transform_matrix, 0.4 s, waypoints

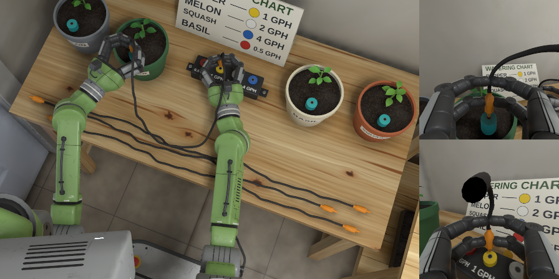R 712 25 900, 88 47 -1, 47 -88 0, 0, tips 19 -7 129, 18 7 131, -18 12 129, -18 -12 129. L 631 231 994, 96 -27 5, -27 -96 -1, 0, tips 18 8 130, 18 -6 130, -18 -11 129, -18 13 129. Base. Camera 102 -175 2226, 27 10 -96, 36 -93 0
right matrix: 0.012 0.466 0.885 0.712 0.006 -0.885 0.466 0.025 1.000 0.000 -0.013 0.900; gripper: 0.000; thumb: 0.019 -0.007 0.129; index: 0.018 0.007 0.131; middle: -0.018 0.012 0.129; ring: -0.018 -0.012 0.129
left matrix: -0.054 -0.275 0.960 0.631 0.007 -0.961 -0.275 0.231 0.999 -0.008 0.053 0.994; gripper: 0.000; thumb: 0.018 0.008 0.130; index: 0.018 -0.006 0.130; middle: -0.018 -0.011 0.129; ring: -0.018 0.013 0.129
base: 0.000 0.000 0.000

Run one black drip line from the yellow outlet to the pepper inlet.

right matrix: 0.012 0.466 0.885 0.712 0.007 -0.885 0.466 0.026 1.000 0.000 -0.014 0.895; thumb: 0.018 0.011 0.114; index: 0.018 -0.022 0.105; middle: -0.018 -0.014 0.109; ring: -0.018 0.015 0.109
left matrix: -0.053 -0.275 0.960 0.632 0.007 -0.962 -0.275 0.230 0.999 -0.007 0.053 0.993; thumb: 0.018 -0.012 0.115; index: 0.018 0.023 0.105; middle: -0.018 0.017 0.107; ring: -0.018 -0.015 0.109
